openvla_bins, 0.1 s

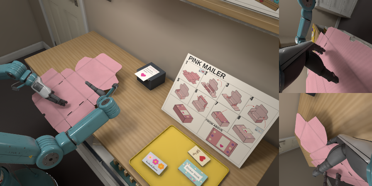R -229 -24 1039, -72 -57 39, 21 35 91, 96, tips 15 -12 123, 21 106 124, 4 106 125. L -411 23 1071, 43 31 85, -69 -49 53, 96, tips 16 11 123, 21 -106 124, 4 -106 125. Base. Camera 1630, 0 -70 -71

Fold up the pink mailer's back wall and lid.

128 128 128 128 128 128 255 128 128 128 128 128 128 128 128 128 140 122 130 137 136 120 255 127 129 128 128 128 128 128 128 128 128 128 128
